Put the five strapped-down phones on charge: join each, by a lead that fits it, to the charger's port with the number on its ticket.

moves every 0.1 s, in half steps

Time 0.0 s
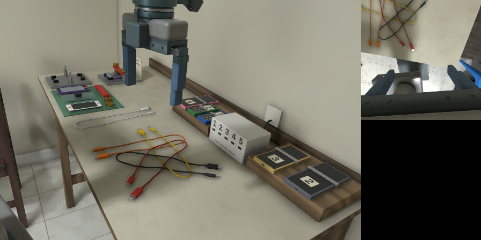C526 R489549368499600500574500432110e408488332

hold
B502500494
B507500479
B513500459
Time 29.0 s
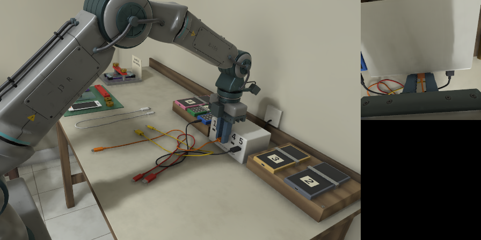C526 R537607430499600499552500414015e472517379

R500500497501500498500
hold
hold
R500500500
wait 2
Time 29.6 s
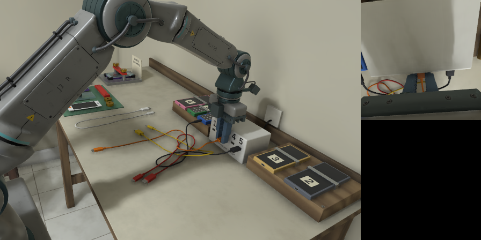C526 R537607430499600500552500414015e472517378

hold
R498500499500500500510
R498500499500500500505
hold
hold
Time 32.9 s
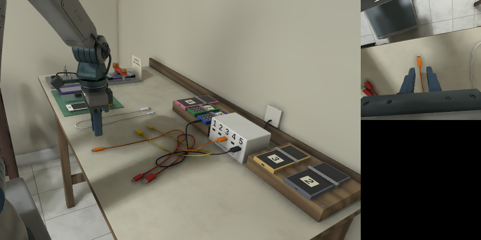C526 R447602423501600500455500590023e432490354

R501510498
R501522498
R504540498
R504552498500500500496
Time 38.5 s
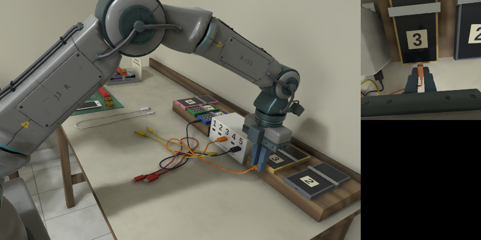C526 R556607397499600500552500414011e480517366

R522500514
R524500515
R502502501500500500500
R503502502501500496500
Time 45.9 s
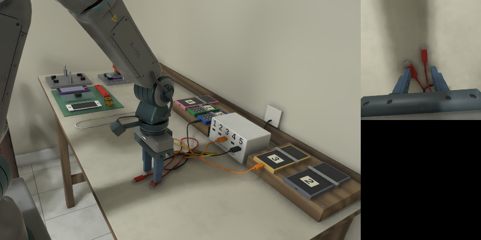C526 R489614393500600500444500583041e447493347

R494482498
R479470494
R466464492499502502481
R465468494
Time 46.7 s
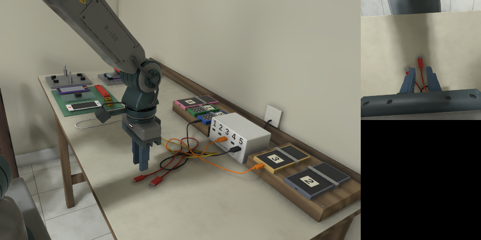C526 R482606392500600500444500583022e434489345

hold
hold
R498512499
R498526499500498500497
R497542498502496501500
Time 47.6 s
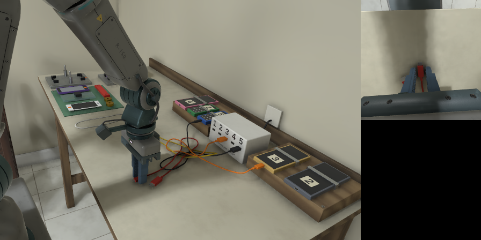C526 R481616391499600500442500582019e443492347

hold
R500504500500500500481
hold
hold
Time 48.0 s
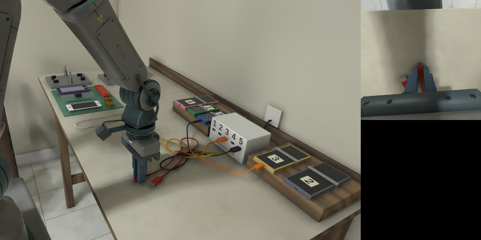C526 R481616391499600500443500582011e443492347

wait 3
R500492497
R501478498
R507458498500508500500
R515448496500520500500
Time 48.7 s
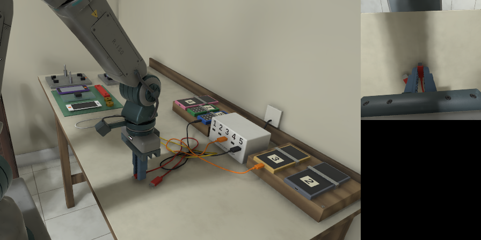C526 R482612391500600500444500583011e439491346

R537454491500544500500
R558468483500568500500
R580482477500588500500
R586490475500598500500
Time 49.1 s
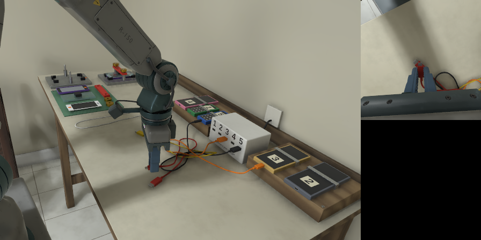C526 R492605388499600500484500599011e439490345

R589492475500604500500
R591492476500604500500
R591492476501604498500
R591494476501604498500
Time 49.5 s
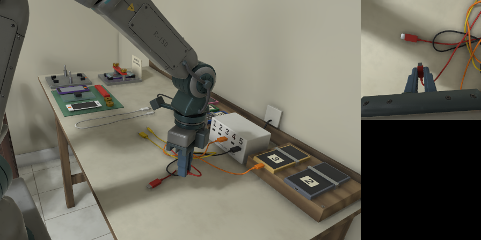C526 R510604383499600500553500585011e449494345

R589494475500606500500
R589494475500606500500
R589494475500606500500
R589492475501604498500
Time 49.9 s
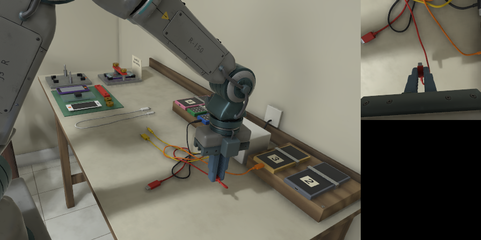C526 R529603378499600500596501526011e459498347

R591492476501604498500
R591492476500604500500
R591494476500606500500
R589496475500602500500
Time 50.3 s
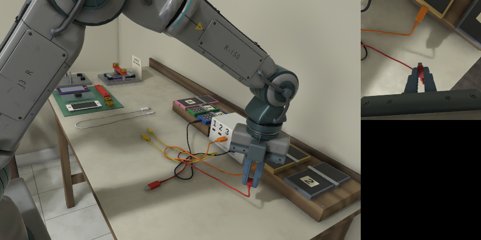C526 R545601374499600501593501463011e470505351

R582500481501590498500
R574508491501574498500
R562520504500546500500
R549528512500522500500
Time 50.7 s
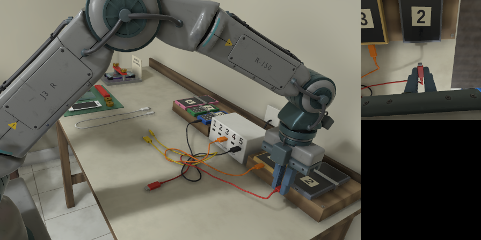C526 R562603371500600501555501416011e481514355

R532526514
R519516512500502497500
R508508506
hold
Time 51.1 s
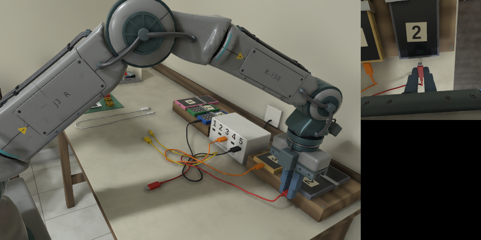C526 R567607373500600500552500415011e485519357

hold
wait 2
R502500501
R505500504501500498500
R508500506502500497500
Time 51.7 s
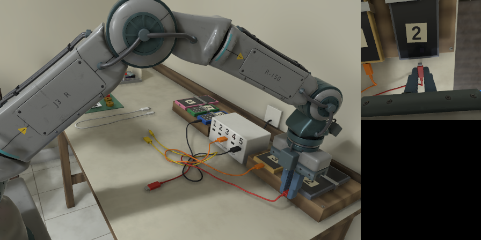C526 R568607373501600501552500415011e485519357

R506498505504502495500
R506498505
R509498504
R511500506
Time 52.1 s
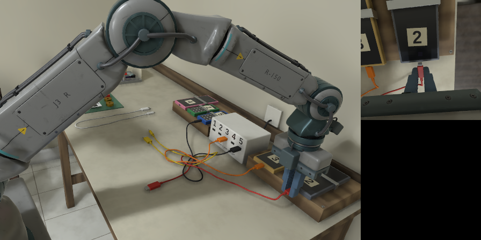C526 R569607374503600502551500414011e485519357

R512500507
R514500508
R516500509
R519500512
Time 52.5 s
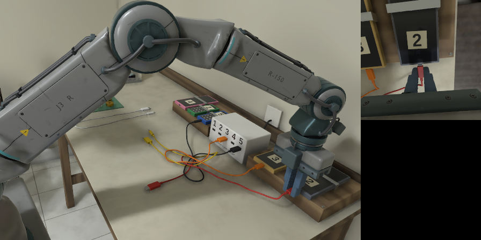C526 R570607375501600501551501414011e487521357

R520500513
R525500514
R500502500501500496500
hold
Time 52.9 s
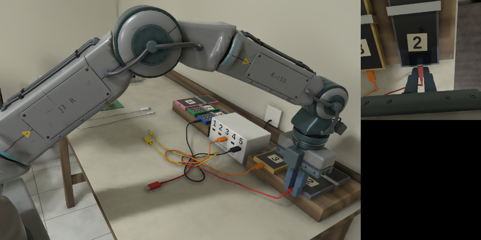C526 R571607375501600501551501414011e487522358

R498502499501500498500
hold
R499500502
hold
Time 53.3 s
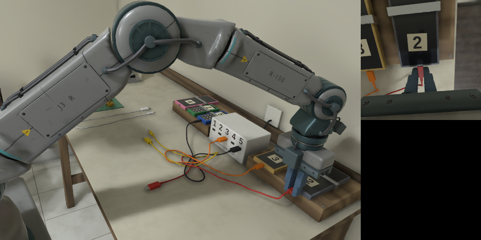C526 R571607375502600502551501414011e487521357

R499500502500500497500
R497500500
R497500500501498498500
hold
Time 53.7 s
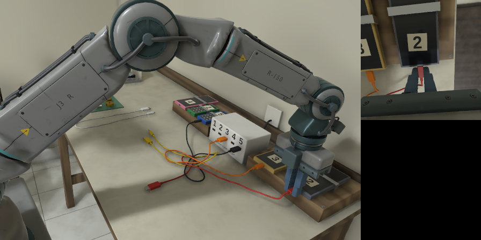C526 R571607375504600502551500414011e486520357

hold
R500500500500500500500
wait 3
R500500500500500500510
R500500500500500500505
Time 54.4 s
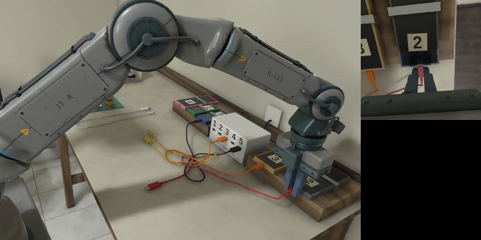C526 R571607375504600502552500414016e486520357

hold
hold
R498498499
R492490497
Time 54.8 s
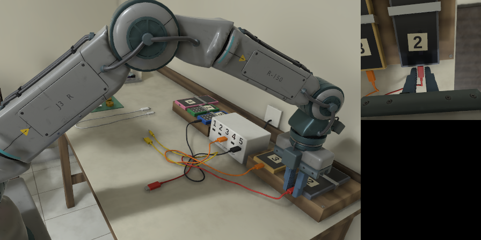C526 R571607375504600502552500414016e486520357

R486480492
R473468490499510502500
R457460490500524503500
R440466497502550501500
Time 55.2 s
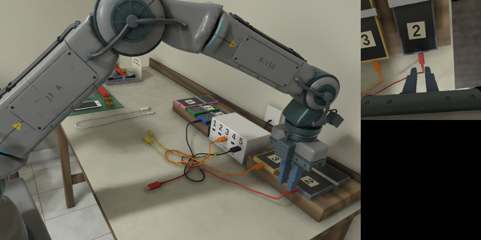C526 R564600374503600502542500409016e481515356

R425482503502574501500
R417496510500592503500
R413502512500600503503
R412504514500604503500
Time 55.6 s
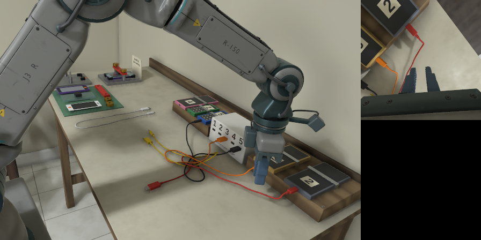C526 R547599375503600500479500402019e468505360

R411506515502604501500
R411504515502604501500
R412504514503604502500
R412504514502604504500
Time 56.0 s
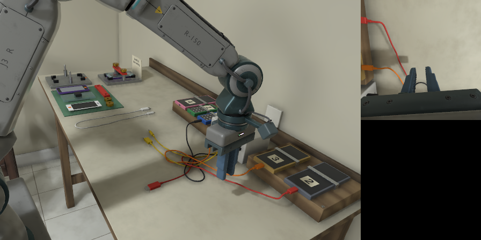C526 R529600378502600499419501441019e454499363

R414506515502604504503
R411504515503604502500
R412504514502604501500
R412504514502604501500
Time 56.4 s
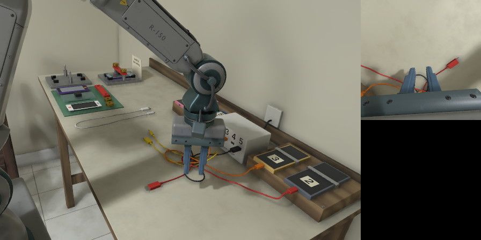C526 R511601381500600499400500510022e442494361

R412506517502604501503
R414504515502602501500
R419504514502596501500
R437502510502576501500
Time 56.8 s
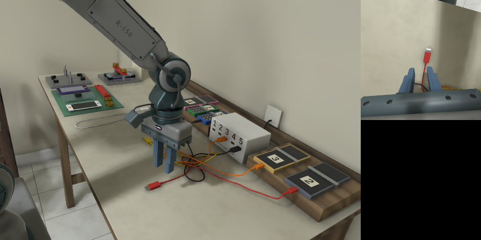C526 R496602384500600500424500565025e431490355

R457502507502554501500
R478502503502530501500
R492502501
hold
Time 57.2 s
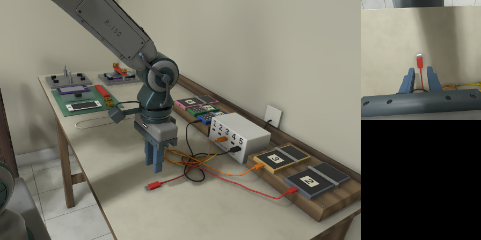C526 R490602385500600501443499582025e428489351

hold
hold
R500510500
R503522500
R503540500
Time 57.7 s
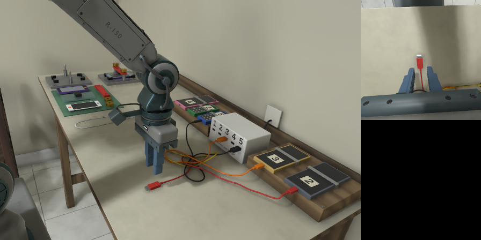C526 R491604385500600501443499582025e429490353

R503554500
R503556500
R504548501498500499497
R503532500
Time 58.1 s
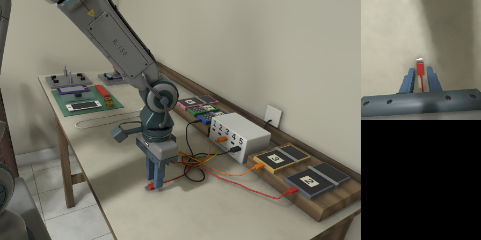C526 R491614385500600500443500582022e434492362

R500518500
hold
R500502500
hold
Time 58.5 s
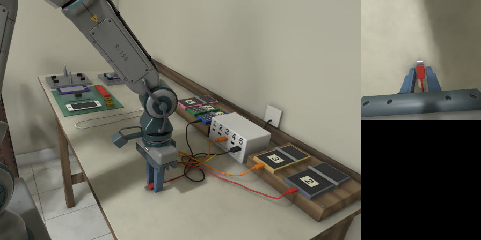C526 R491616385500600500443500582022e435493363

R500502500500500500478
hold
hold
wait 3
R500492500
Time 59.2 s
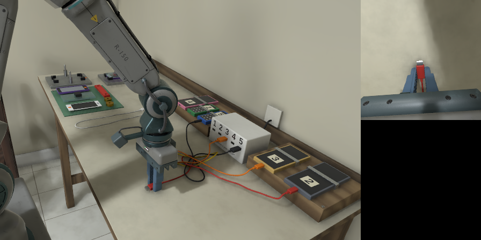C526 R491616385500600500443500582015e435493363

R500478500
R502458504500494500500
R505448506500484500500
R516454519500460500500
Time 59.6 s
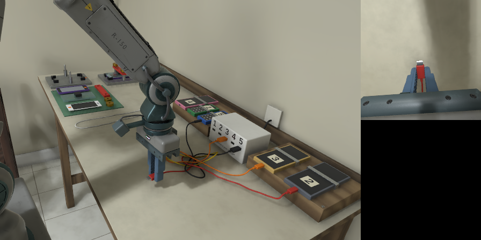C526 R492608386500600500437500578015e432491359

R523466532500436500500
R532480544500416500500
R535488549500404500500
R537494551498400499500
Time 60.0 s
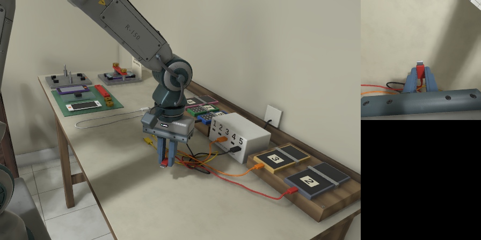C526 R498604395500600500404500528015e435492361

R536494552498398499500
R536494552500398500500
R537492551500398500500
R537494551501398498500
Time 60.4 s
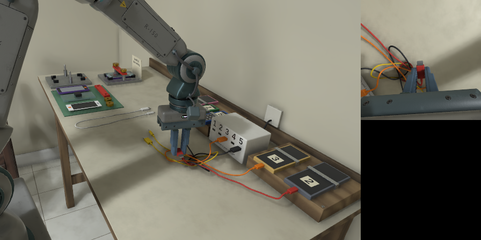C526 R506603405500600499409499459015e441495368

R536492552501396498500
R537494551498396499500
R539494552498398499500
R537494551501398498500
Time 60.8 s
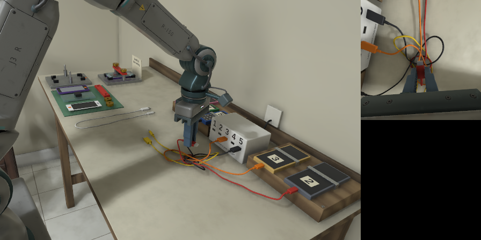C526 R512602414500600499451499413015e448499372

R537492551501398498500
R536492552500398500500
R536494552498402499500
R537502548498414499500
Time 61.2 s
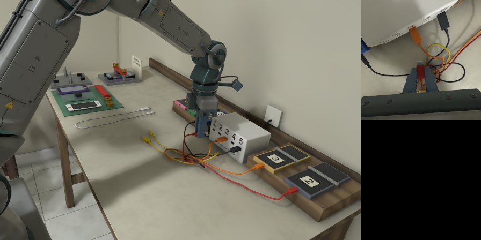C526 R520601425500600500520500402015e457504375

R537508541501432498500
R539520535501456498500
R536526525500478500500
R526526519
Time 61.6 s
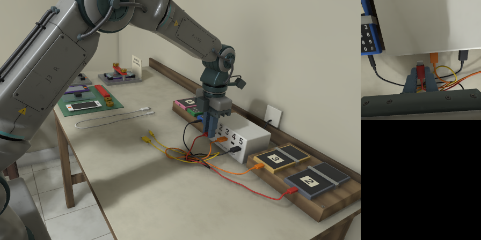C526 R527604432500600500552500415015e465511379

R519518512
R509508504
hold
R500500500
hold
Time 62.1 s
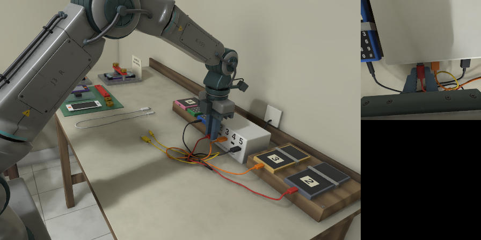C526 R530607434500600500552500415015e467514381

hold
R502500501
R503500502500498500500
R505500504
R505500504499498502500
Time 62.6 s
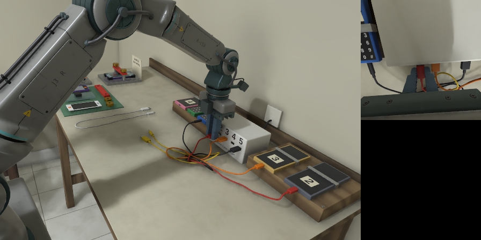C526 R530607434500600500553500415015e467514381

R506500505
R509502504
R509500504
R511500506
